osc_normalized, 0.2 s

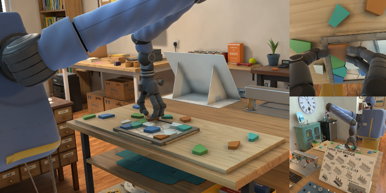R 627 -51 884, 0 -1 -100, -3 -100 1, 45, tips 0 -35 159, 15 33 160, -15 33 160. Camera -273 -1321 1341, 55 80 -23, 81 -58 -6

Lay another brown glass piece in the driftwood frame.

[0.001, -0.001, -0.044, 0.000, 0.000, 0.000, 0.43, 0.000, -0.031, 0.015, 0.000, 0.019, 0.006, 0.000, 0.025, 0.008]
